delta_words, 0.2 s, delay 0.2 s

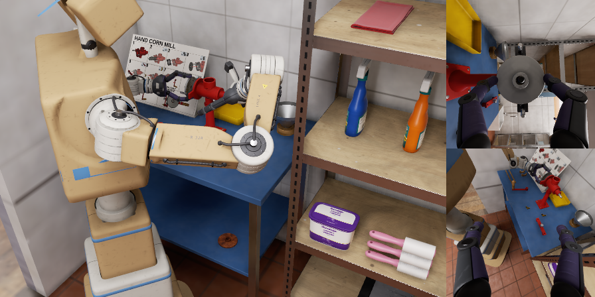R -17 689 1218, -43 63 65, 80 -7 59, 126, tips 0 -74 146, 0 74 147. L -159 906 1739, 100 0 -7, 0 -100 -1, 79, tips 0 48 146, 0 -48 146. Base. Camera 1104, -1 57 82, 100 2 0

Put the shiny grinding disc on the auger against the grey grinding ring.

R right 0 L right 8 up 2 near 4 tipnear 1 cw 3 close 15t500482498i500528496 B500500500
